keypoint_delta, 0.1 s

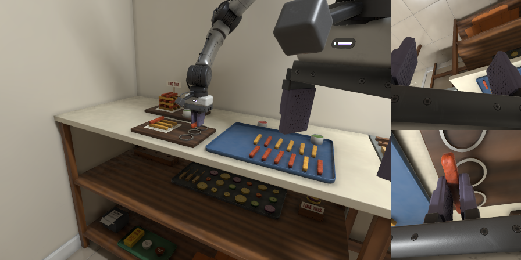R 18 274 829, 0 100 0, -87 0 49, 13. L 143 81 208, 0 100 0, -44 0 90, 94. Base. Camera 346, 1 35 94, 100 -4 0

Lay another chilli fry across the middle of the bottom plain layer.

R456496528495501502503501498 L500500500 B500500500
